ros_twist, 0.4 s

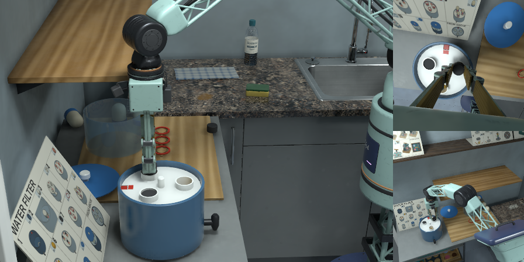R 888 408 197, 0 0 -100, 0 -100 0, 37. Camera 837 1749 946, -5 -89 -45, -100 5 0

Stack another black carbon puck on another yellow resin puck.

twist: {linear: {x: -0.001, y: 0.000, z: -0.020}, angular: {x: 0.00, y: 0.00, z: 0.00}}
gripper: {position: 0.023}
